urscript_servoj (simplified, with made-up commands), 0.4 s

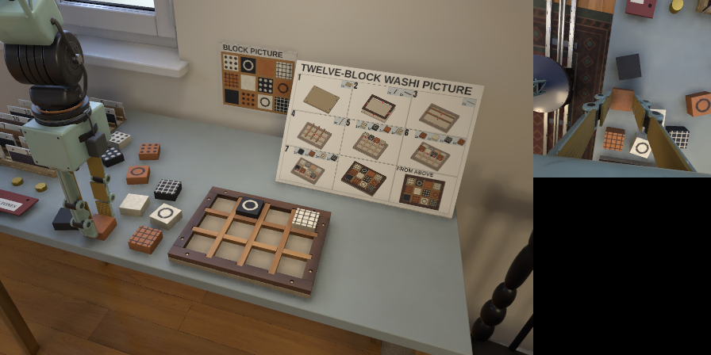R joints -15 43 118 0 18 -77, 673 177 41, 0 0 -100, 100 4 0, 49. Torso joints 143. Camera 193 -326 614, 77 22 -60, 30 -96 3
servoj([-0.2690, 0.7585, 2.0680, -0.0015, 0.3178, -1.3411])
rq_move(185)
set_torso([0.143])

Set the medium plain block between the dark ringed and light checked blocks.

servoj([-0.2371, 0.7036, 2.0585, -0.0009, 0.3824, -1.3736])
rq_move(198)
